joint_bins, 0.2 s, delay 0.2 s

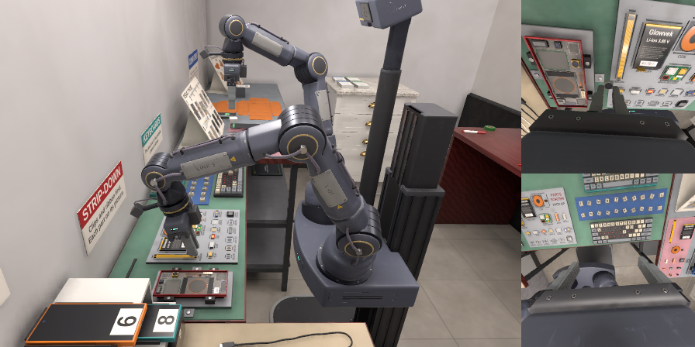R joints -12 11 16 62 -23 114 20, 395 -206 325, 0 0 -100, 0 -100 0, 110. L joints -10 33 -10 78 -11 85 5, 478 221 59, -26 -5 -97, -1 -100 5, 15. Torso joints 372. Base. Camera 355 907 604, -5 -90 -44, -100 4 3

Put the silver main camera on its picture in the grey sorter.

128 128 128 128 128 128 128 255 112 121 132 149 128 121 150 25 128 128 128 128
